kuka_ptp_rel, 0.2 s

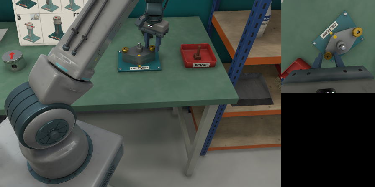R joints 29 46 36 93 -32 51 -150, 612 -46 74, 0 0 -100, 18 98 0, 38. Torso joints 519. Base. Camera -134 -303 625, 64 26 -73, 38 -92 0

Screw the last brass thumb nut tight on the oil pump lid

PTP_REL {A1 1.38, A2 1.08, A3 2.56, A4 -0.25, A5 -2.59, A6 1.22, A7 -10.82}
